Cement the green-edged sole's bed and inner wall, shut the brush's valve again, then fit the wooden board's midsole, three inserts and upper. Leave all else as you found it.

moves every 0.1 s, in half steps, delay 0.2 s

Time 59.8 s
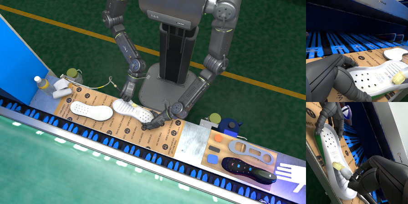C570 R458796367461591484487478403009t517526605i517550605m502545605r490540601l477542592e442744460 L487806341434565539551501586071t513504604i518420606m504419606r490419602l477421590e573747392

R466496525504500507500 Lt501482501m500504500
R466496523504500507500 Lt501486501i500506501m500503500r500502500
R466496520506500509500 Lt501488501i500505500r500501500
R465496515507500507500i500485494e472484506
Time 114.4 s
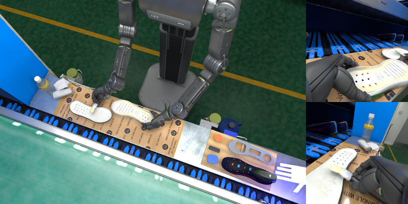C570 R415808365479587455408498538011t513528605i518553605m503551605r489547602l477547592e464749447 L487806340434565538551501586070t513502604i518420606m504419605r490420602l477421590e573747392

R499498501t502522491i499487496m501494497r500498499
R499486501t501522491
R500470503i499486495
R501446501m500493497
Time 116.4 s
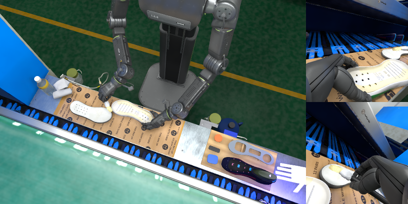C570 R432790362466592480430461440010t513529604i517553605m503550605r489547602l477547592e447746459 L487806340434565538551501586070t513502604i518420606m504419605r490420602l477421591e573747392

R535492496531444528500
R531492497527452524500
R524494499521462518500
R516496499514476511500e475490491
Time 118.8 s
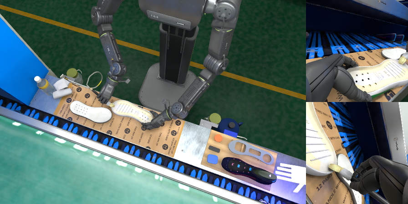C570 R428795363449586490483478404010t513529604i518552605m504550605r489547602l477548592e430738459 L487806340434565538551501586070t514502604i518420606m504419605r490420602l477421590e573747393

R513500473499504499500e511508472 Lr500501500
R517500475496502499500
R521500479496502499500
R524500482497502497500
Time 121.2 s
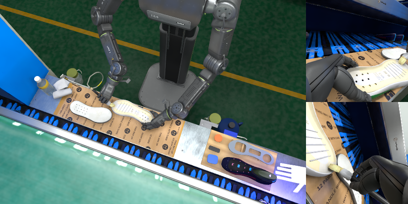C570 R428795365449586489483478404010t513529604i518552605m504550605r489547602l477547592e430738459 L487806340434565539551501586070t513502604i518420606m504419605r489420602l476420590e573747393

R528502511499498499500
R540504497
R545504492497500497500
R547504493496500496500 Lt501486501l498502501
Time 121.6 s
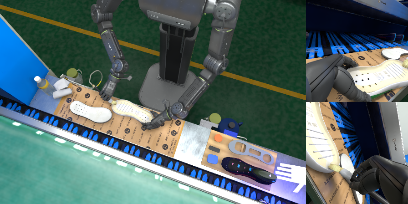C570 R431795368450586488484477404010t513529604i518552605m504550605r489547602l477547592e430737462 L487806340434565539551501586070t512502604i518420606m504419605r490420602l476420590e573747392

R542502494496500496500
R541502493496500493500
R540502492
R537502492496500496500
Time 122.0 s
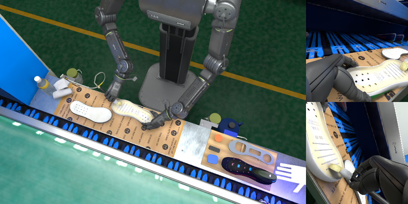C570 R438796367452587487483476404010t513529604i518552605m503550605r489547602l477547592e434740461 L487806340434565539551501586070t512502604i518420606m504419605r490420602l477420590e573747392

R525502494497500497500
Lt502486501m499504500r499503501
hold
Rt498520493r501497499
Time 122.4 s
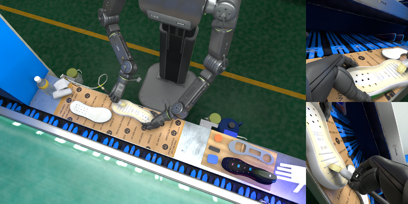C570 R444796365454588485482474405010t513529604i518552605m503550605r489547602l477547592e438742461 L487806340434565539551501586070t513502604i518420606m504419605r490420602l477421590e573747392

Lt502486501r500501500
hold
R508500500
R520500494497498497500
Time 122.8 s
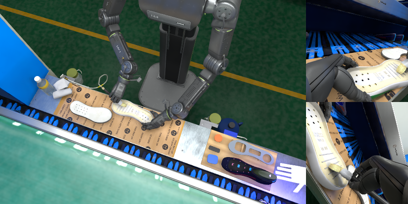C570 R444796365455588485482474405010t513529605i518552605m503550605r490547602l477547592e438742460 L487806340434565539551501586070t513502604i518421606m503419605r489419602l477421590e573747392

R530502490496498496500
R534502489496500496500e516508487
R537502489496500496500
R537502489496500496500
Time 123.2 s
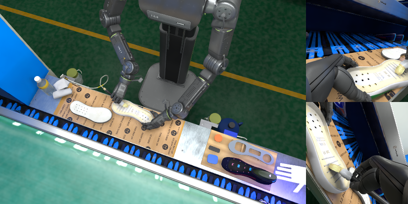C570 R447797364456588483482473405010t513529605i518552605m503550605r490547602l477547592e439743460 L487806340434565539551501586070t513502604i518421606m503419605r490419602l477421590e573747392

R538502487494500494500
R537502486494500494500
R537502486497500494500
R535502485497498494500
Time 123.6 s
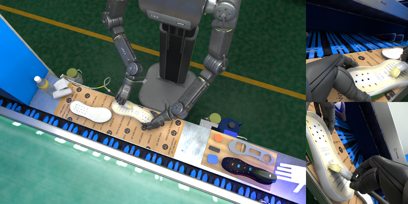C570 R453797362459589481481471406010t513529605i518552605m503550605r490547602l477547592e443744458 L487806340434565539551501586070t513502604i518421606m503419605r490419602l477421590e573747392

R535502485496498496500
R535502485494500494500 Lt503486501r500502500l497502501
R535502485494500494500
R535502485494500494500
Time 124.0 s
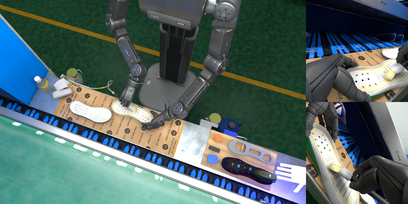C570 R459798359462590479480470407010t513528605i518552605m503550605r490547602l477547592e447746456 L487806340434565539551501586070t513502604i518421606m503419605r490419602l477421590e573747392

R535502485496500496500
R538502485
R537502483497500497500
R537502483e521506476
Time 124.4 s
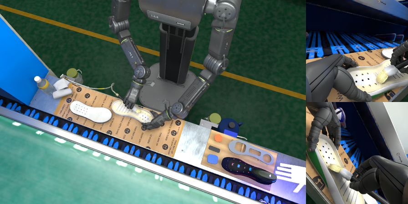C570 R465798356465590476479468408010t513528605i518552605m503550605r490547602l477547592e451747454 L487806340434565539551501586070t514502604i518420606m503419605r490420602l477421590e573747392

R535502482
R535500482499498499500 Lt501487501i499507500
R535500479499498499500
R535500479
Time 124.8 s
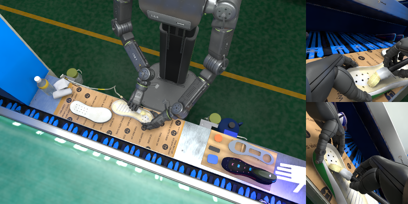C570 R471799353466591476478467408010t513528605i518552605m503550605r490547602l477547592e455748451 L487806340434565539551501586070t514502604i518420606m503419605r490420602l477421590e573747392

R530502476499500499500 Lt501489501i500505501
R521500473 Lt500492501i500504501m501502501
R509500475 Lt499494501i500503501m501501501l498501501
R493500479 Lm500502500
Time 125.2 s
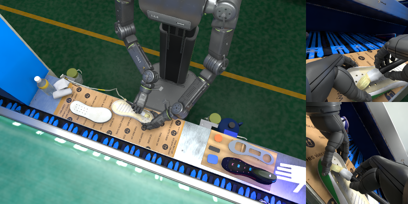C570 R476799349467591475478466408010t513528605i518552605m503550605r490547602l477547592e459749447 L487806340434565539551501586070t514502604i517420606m503419605r489420602l477421590e573747392

R480500489 Lt499489501i500505501m500503500
R470498499 Lt500481501i500509501m500505500r500502500
R466498511501500501500 Lt500475500i500512501m500507500r500503500
R465498518
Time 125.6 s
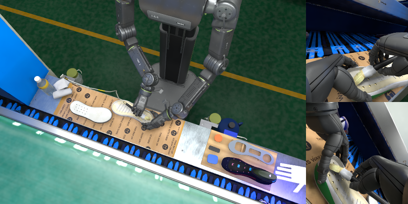C570 R475799346467591474478466408010t513528605i519552605m504550605r490547602l477547592e460749444 L487806340434564539551501586070t514503604i518420606m504419606r489420602l477422591e573747392

R465498521503500503500 Lr500504501
R465498521 Lt500478500m500506500
R465498521503500503500 Lt500479500i500511500
R463498520 Lt500480500i500510500r500502500
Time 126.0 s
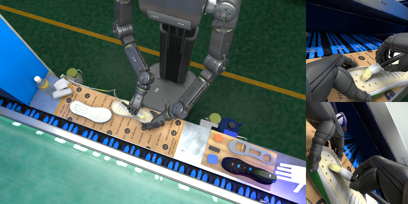C570 R470799348466591475478467408010t513528605i519552605m504550605r490547602l477547592e456749446 L487806340434564539551501586069t514502605i518421606m504419606r489420602l477422591e573747392

R463498520501500504500e469492514 Ll497500500
R463496520503500506500 Lt499483501i500509501m500505500
R465496518504500507500 Lt499486501i500507501m500504500
R466496517504500507500 Lt499489501i500506501m500503500
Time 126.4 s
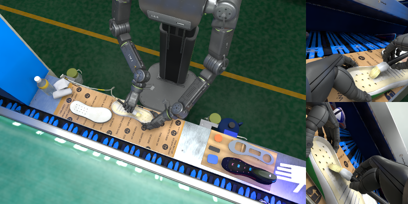C570 R463799352465591476479468408010t513528605i519552605m504550605r490547602l477547592e452748450 L487806340434565539551501586069t514502605i518420605m504419606r489420602l477422591e573747392

R466496517506500506500 Lt499490501
R466496517506500506500 Lt499489501
R465496515504500507500 Lt499487501i500507501m500504500
R463496517504500507500 Lt499485501
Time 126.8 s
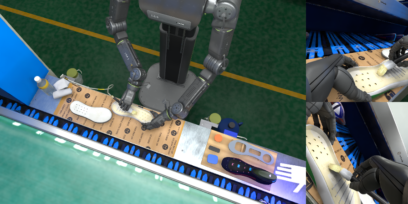C570 R458798354462590479480470407010t513528605i519552605m504550605r490547602l477547592e448746452 L487806340434565538551501586070t513502604i518420606m504419606r489420602l477422591e573747392

R465496515504500507500 Li500508501
R463496514506500506500
R463498511506500506500 Lt500485501
R462498510504500507500
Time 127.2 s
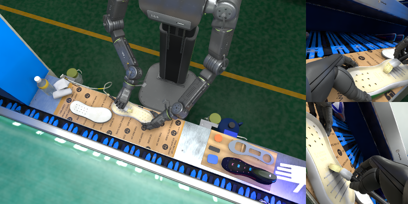C570 R451798357459589481481471406010t513528605i519552605m504550605r490547602l477547592e444745454 L487806340434565538551501586070t513502604i518420606m504419606r489420602l477422591e573747392

R462496510504500507500
R465496510504500507500
R463496511506500506500
R463496511506500506500
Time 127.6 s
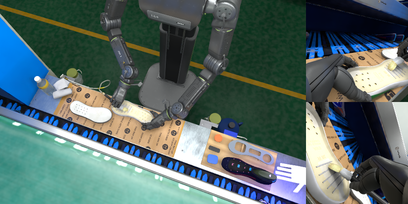C570 R445797359456588483482473405010t513528605i519552605m504550605r490547602l477547592e441744455 L487806340434565538551501586070t513502605i518420606m504419606r489420602l477422591e573747392

R463496511504500507500t500520492e472488503
R463498511504500507500e473486504
R465498513504500507500
R465498515504500507500
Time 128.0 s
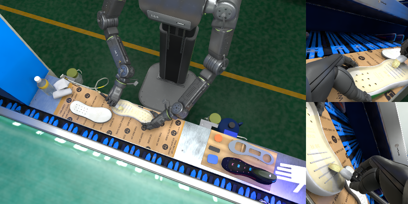C570 R439797360453587486482475405010t513528605i519552605m504550605r490547602l477547592e437742456 L487806340434565538551501586070t513502605i518420606m504419606r489420602l477422591e573747392

R472496514
R482492510503498503500
R499482504
R516466499499500499500
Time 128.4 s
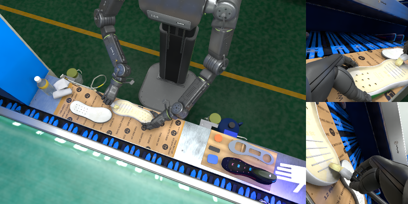C570 R433796362451586487483476404010t514528605i519552605m504550605r490547602l477547592e433740457 L487806340434565538551501586070t513502605i518420606m504419606r489420602l477422591e573747392

R531458494497500497500
R544460493494500494500
R541470493
R528482497497500497500
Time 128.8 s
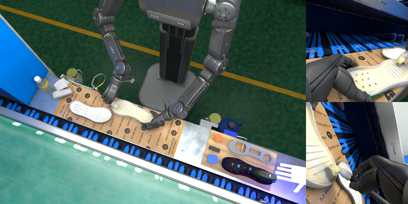C570 R436791362452587487483476404010t514528605i519552605m504550605r490546602l477547592e432739458 L487806340434565538551501586070t513502605i518420606m504419606r489420602l477422591e573747392

hold
hold
hold
hold
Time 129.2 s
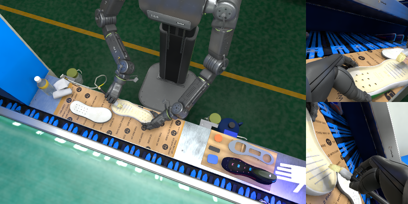C570 R440788361453587485482475405010t514528605i519552605m504550605r490546602l477547592e434740458 L487806340434565538551501586070t513502605i518420606m504419606r489420602l477422591e573747392

R517502494499504499500
R535506487496512496500
R561512479492522494500
R581518473489530494500e592538459
R593518469487534493500e612538454
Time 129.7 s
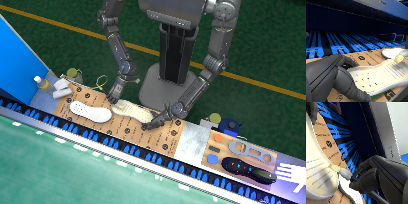C570 R443789360454588486478474406010t514528605i519552605m504550605r490546602l477547592e437742457 L487806340434565538551501586070t513502605i518420606m504419606r489420602l477422591e573747392

R595518468486534491500t498520492i498485494e626532456
R581514473489528494500e612522465
R561512482492520494500
R535514490494512497500
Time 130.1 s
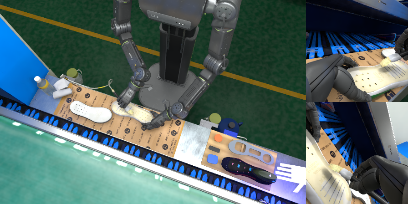C570 R458793355456589488460468414010t513528605i517552605m503550605r490546602l477547592e454748450 L487806340434565538551501586070t513502605i518420606m504419606r489420602l477422591e573747392

R516520496
R503522494
R499518490
R506510483500502500500
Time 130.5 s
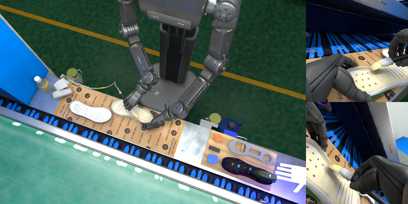C570 R464795353456589488453466418010t513528605i517552605m503550605r490546602l477547592e465750447 L487806340434565539551501586070t513502605i518420606m504419606r489420602l477422591e573747392

R518506476499504499500
R528502475497506497500
R533500476 Li500509501m499505500r501503500l496500500
R533500479499504499500
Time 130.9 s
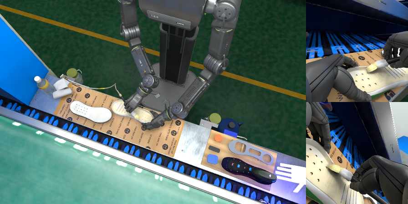C570 R465798350457589489452466419010t512528605i517551605m503550605r490547602l477547592e466750443 L487806340434565538551501586070t513502605i518420606m504419606r489420602l477422591e573747392

R531498480499504499500 Lt500484501
R528498483e516496473
R528498486e509496475
R524500487497498500500t501521492i500487495m500496498
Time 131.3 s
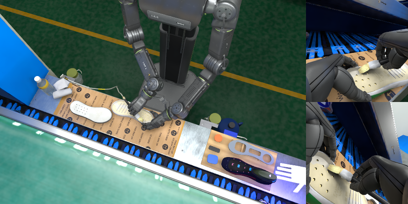C570 R471798346457590489449466421010t511527605i517551605m503549605r490547602l477547592e471749439 L487806340434565538551501586070t513502605i518420606m503419606r490420602l477422591e573747392

R523500489497494500500
R521500490499490499500
R521500493499486499500
R520498497499484499500
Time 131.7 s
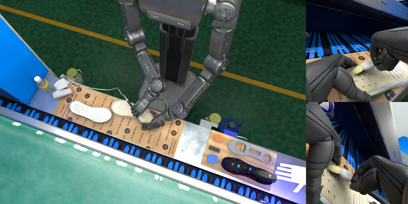C570 R475798344458590487451465420010t511528605i517551605m503549605r490547602l477547592e472749435 L487806340434565538551501586070t513502605i518420606m503419606r490420602l477422591e573747392

R520498503499484499500
R518498507500484500500t502521492
R518500510500486500500
R516500513500486500500
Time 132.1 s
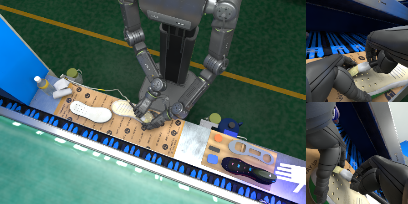C570 R478798343460590483457465417010t512528605i517551605m503549605r490547602l477547592e472749436 L487806340434565539551501586070t513502605i518420606m503419606r490420602l477422591e573747392

R516500516500486500500
R514500517500486500500
R513500518500486500500 Lt500485501l496499500
R507500521500488500500t499521492i501486495m500498499
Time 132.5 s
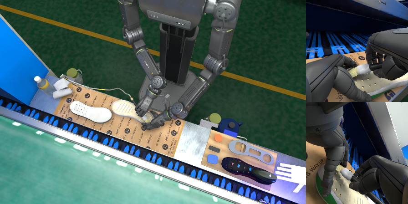C570 R480798345461590480464465413010t513528605i516552605m503549605r490545601l477547592e470749439 L487806340434565539551501586070t513502605i518420606m503419606r490420602l477422591e573747392

R504500521500488500500
R500500523500488500500
R496500521500486500500
R487498510501488501500
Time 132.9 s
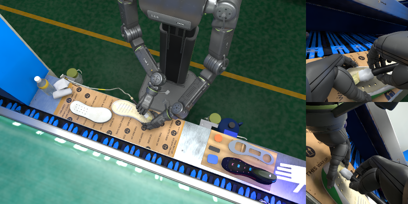C570 R482798348462590477470465411010t514528605i518552605m503549605r490545602l477547592e467750442 L487806340434565539551501586070t513502605i518420606m503419606r490420602l476421590e573747393

R477494500
R460492503501494501500
R445490513501496501500
R431492530503498503500
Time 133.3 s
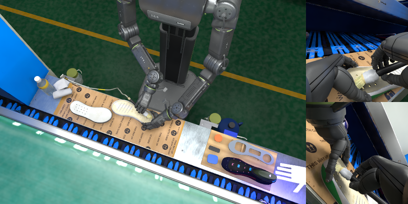C570 R479798349463590475476465410010t514528605i518552605m503550605r490547602l477547592e464749445 L487806340434565538551501586070t513502605i518421606m503419606r490420602l476421590e573747393

R425492535504500504500
R445496530t498520493i499487495r500496498
R469498517
hold
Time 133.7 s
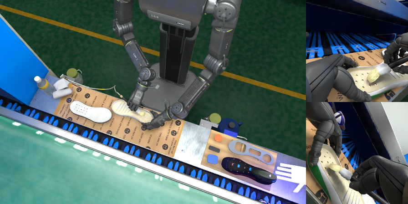C570 R468797354463590476477466409010t513528605i518552605m503550605r490547602l477547592e456749450 L487806340434565538551501586070t513502605i518421606m503419606r490420602l476421590e573747393

hold
Lm501504500r500503501
hold
R487500510501500504500
R463502525504500507500 Lr500502500
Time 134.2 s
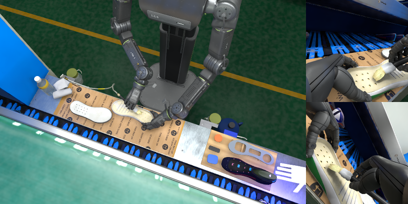C570 R466796355462590477477467409010t513528605i518552605m503550605r489546602l477547592e453748452 L487806340434565538551501586070t513502605i518421606m503419606r490420602l476421590e573747392

R445504535507500510500
R443508537507500510500
R449506528506500509500
R456504521506500509500
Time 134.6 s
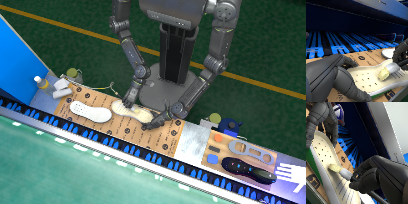C570 R461797358459589478478468408010t513528605i518552605m503550605r489546602l477547592e451747455 L487806340434565538551501586070t513502605i518421606m504419606r490420602l477421590e573747392

R459500518507500507500
R460498517507500507500
R459496515506500506500t497520492m501497499
R459496515504500507500
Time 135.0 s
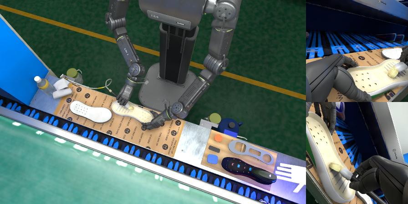C570 R453798362456588481480470407010t513528605i518552605m503550605r489546602l477547592e446745458 L487806340434565538551501586070t513502605i518421606m504419606r490420602l477421590e573747392

R458496514504500507500
R459496513506500509500
R459496513506500509500
R458496511506500509500
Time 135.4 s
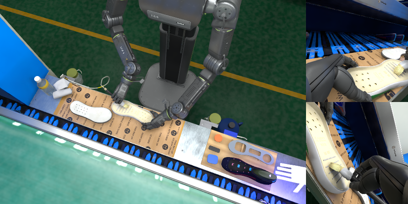C570 R446797364453587484481472406010t513528605i518552605m504550605r489546602l477547592e442744460 L487806340434565538551501586070t513502605i518421606m504419606r490420602l476421590e573747393

R459496513504500507500
R462496515506500506500
R469494523506498506500
R482494532504494504500r501495498e470480521
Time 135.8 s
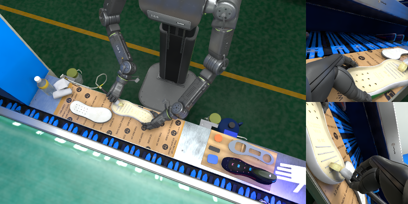C570 R439796366449585486482474405010t513528605i518552605m504550605r489547602l477547592e438742461 L487806340434565538551501586070t513502605i518421606m504419606r490420602l476421590e573747393

R489494528501494504500
R487496516501496504500
R480496500
R476498490503502503500
